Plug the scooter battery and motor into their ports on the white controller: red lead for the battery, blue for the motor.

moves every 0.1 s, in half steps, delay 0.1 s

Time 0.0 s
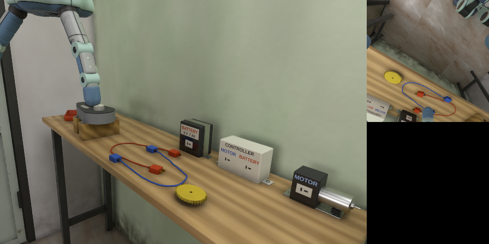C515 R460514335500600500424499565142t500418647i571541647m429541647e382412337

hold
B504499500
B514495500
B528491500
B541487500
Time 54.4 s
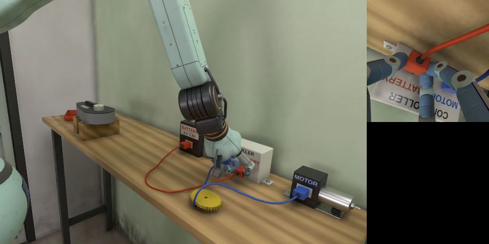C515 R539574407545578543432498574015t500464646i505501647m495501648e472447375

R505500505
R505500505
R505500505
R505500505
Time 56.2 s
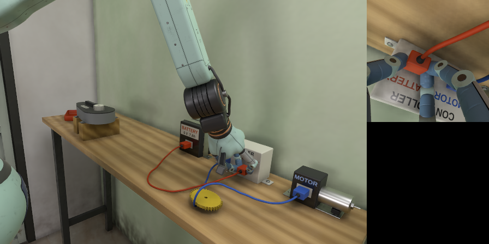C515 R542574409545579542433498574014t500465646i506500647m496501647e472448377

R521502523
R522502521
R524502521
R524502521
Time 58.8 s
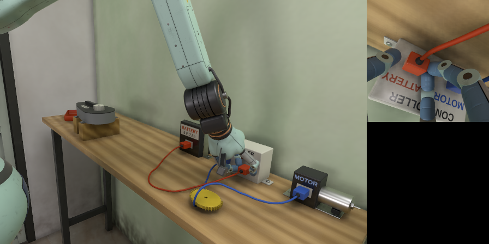C515 R542575409545578543432498573025t500455647i508504647m493504647e472448377

R473458476i526516500m474515500
R466450467
R459438458
R455432456
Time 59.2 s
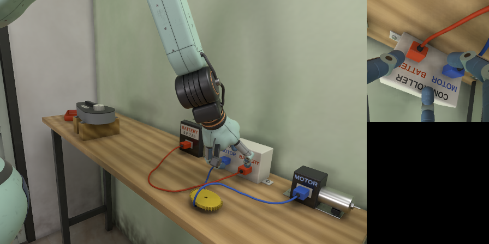C515 R536566404545578543432498574062t500459647i533519647m467519647e466440374

R457438460
R466452469
R476466479
R486478486
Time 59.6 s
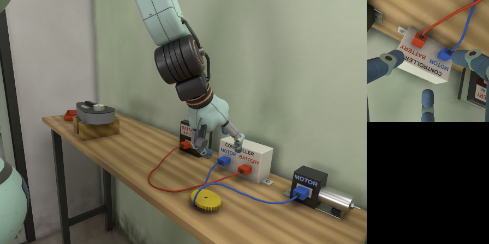C515 R527553395545578543432499574066t500459647i536521647m465520647e455428368

R493490493
hold
R500500500
hold
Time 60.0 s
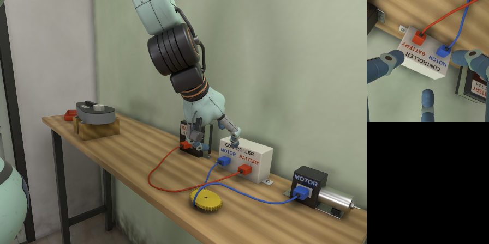C515 R525549394545578543432498574066t500459647i536521647m465520647e452425367

hold
hold
hold
hold
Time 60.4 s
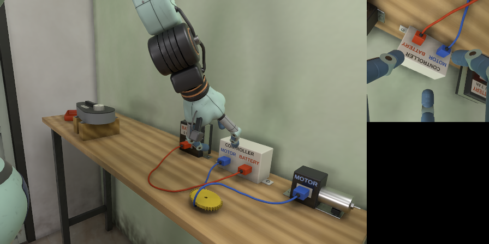C515 R525549393545578543432498574066t500459647i536521647m465520647e452425367

hold
hold
hold
hold
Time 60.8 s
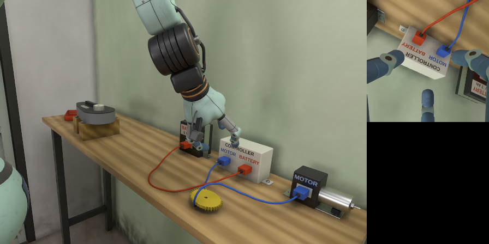C515 R525549393545578543432498574066t500459647i536521647m465520647e452425367

done
